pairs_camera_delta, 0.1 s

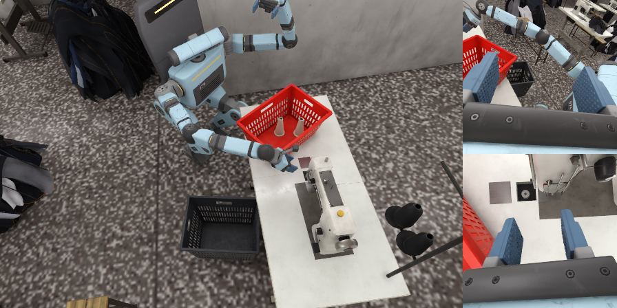R 281 48 1362, 75 31 58, 19 75 -64, 50. L 163 -722 1472, -45 80 -39, -89 -40 21, 94. Camera 2165, -8 -54 -84

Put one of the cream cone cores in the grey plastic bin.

R: position x=+4 y=-50 z=-2 rotation rx=+0.4 ry=-0.5 rz=+4.5 | L: position x=+0 y=+0 z=+0
